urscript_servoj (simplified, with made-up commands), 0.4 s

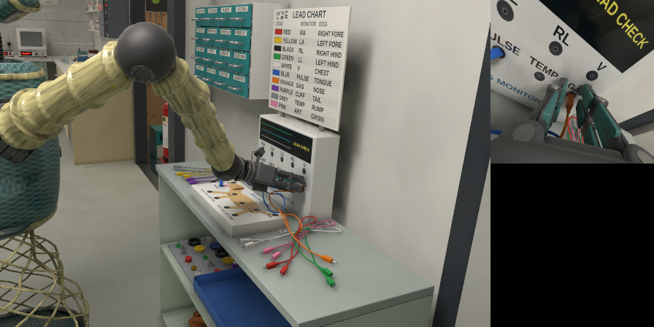R joints 140 51 11 119 0 50 111, 816 -445 883, 94 -16 -31, -4 -94 35, 27. Torso joints 497. Base. Camera 55 -1498 1328, 47 84 -29, 88 -48 4
servoj([2.4450, 0.8879, 0.1958, 2.0835, -0.0073, 0.8740, 1.9313])
rq_move(194)
set_torso([0.497])
set_base([0.000, 0.000, 0.0000])

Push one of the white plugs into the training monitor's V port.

servoj([2.4552, 0.8976, 0.1885, 2.1003, -0.0126, 0.8830, 1.9270])
set_base([0.000, 0.000, -0.0005])
